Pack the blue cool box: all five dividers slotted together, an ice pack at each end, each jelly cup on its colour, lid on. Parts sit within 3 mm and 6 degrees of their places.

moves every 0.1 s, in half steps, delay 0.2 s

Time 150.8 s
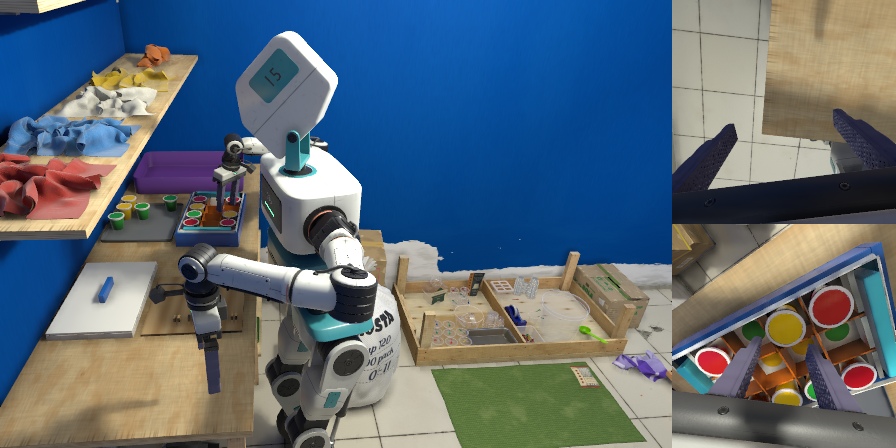C528 R406717683484598511445500417060e488664695 L443703454500600500464500593128e515636434

R402500547494524493500e397480515
R402502547497524495500e393480506
R400500547497524495500
R400500549495524495500
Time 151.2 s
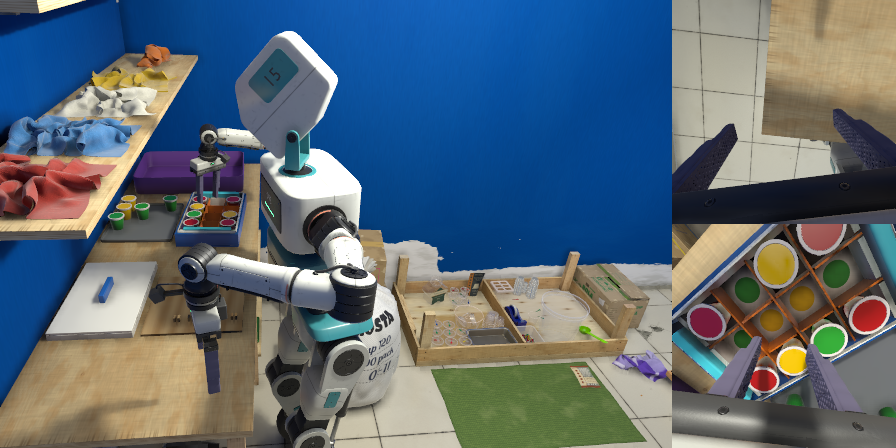C528 R385716693492599508431500428070e464659699 L443703454500600500464500593128e515636434

R400502549495524497500
R402502547495524497500
R415504542495520497500
R426506537498518498500
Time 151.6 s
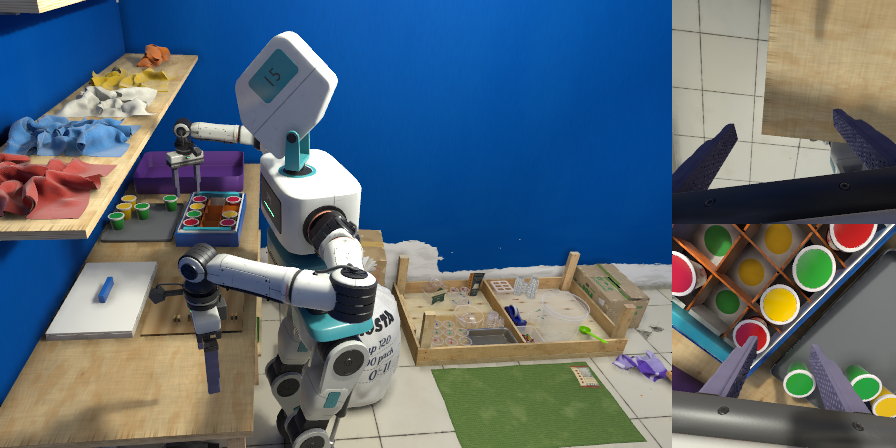C528 R363716703497600504419500441070e440654695 L443703454500600500464500593128e515636434

R436510535498516498500
R448526526498514498500
R465540518498512500500
R483528514500508500500
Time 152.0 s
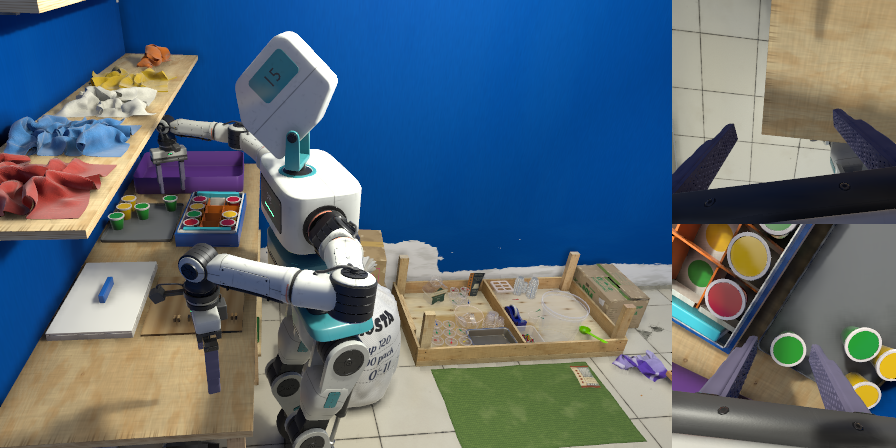C528 R349719709500600500412500452070e420651684 L443703454500600500464500593128e515636434

hold
R498502502
hold
R500502502502500502497
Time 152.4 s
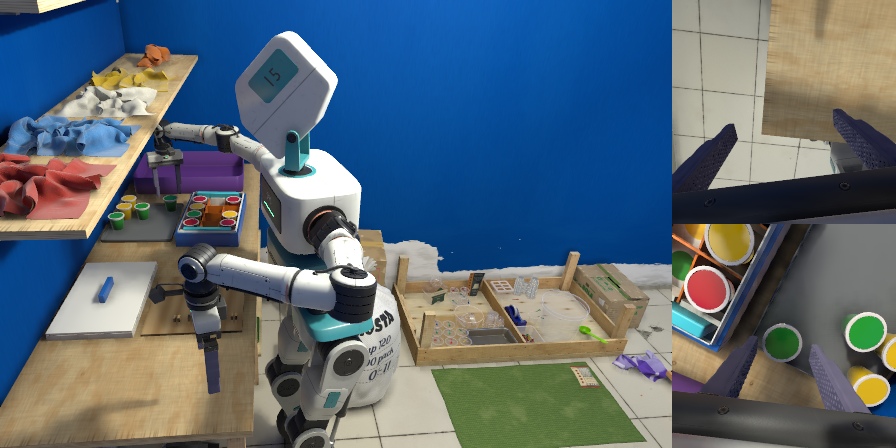C528 R347723711500600500411500455070e416652681 L443703454500600500464500593128e515636434

R501512504
R503522505500500500500
R501528504
R500526502
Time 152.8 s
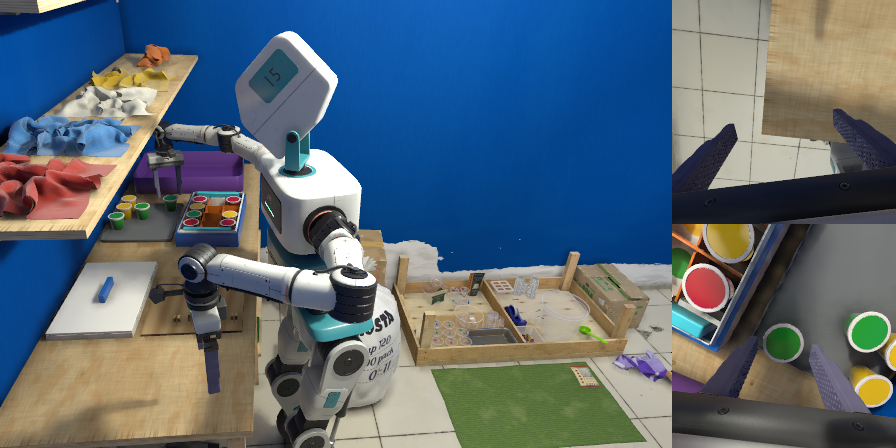C528 R348725712500600500411500455070e416653681 L443703454500600500464500593128e515636434

R500516500500500500497
hold
R500500500
R500500500500500500497
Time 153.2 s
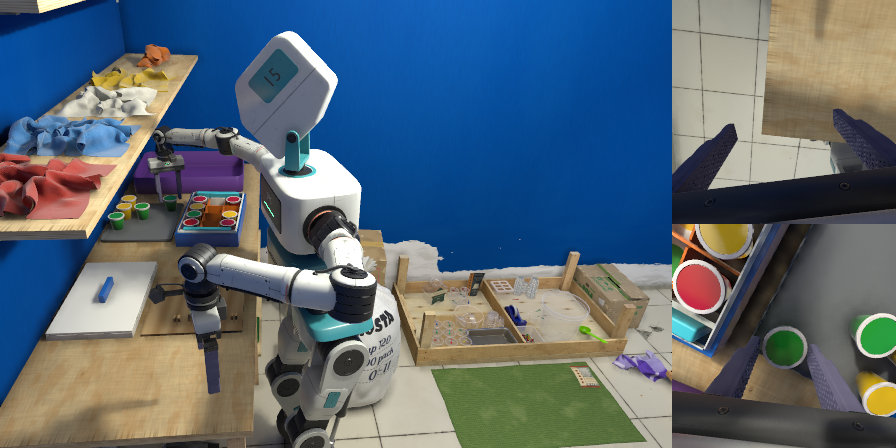C528 R347729712500600500411500455064e416654681 L443703454500600500464500593128e515636434

hold
R500500500500500500497
hold
R500500500500500500497
